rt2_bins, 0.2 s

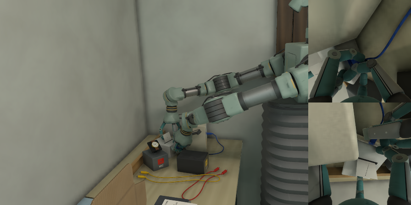R 649 -165 83, 5 7 -100, 54 84 9, 82, tips 0 -49 147, 45 27 147, -40 25 147. L 601 -120 34, 34 -42 -84, -86 23 -46, 18, tips 0 -26 99, 8 9 124, -10 8 125. Base. Camera 338 1173 625, 28 -93 -24, -96 -26 -8

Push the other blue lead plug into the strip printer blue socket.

0 127 128 128 128 128 128 86 128 128 128 127 127 128 128 128 128 130 127 126 128 128 128 249 128 128 128 128 128 128 128 128 128 128 128 128
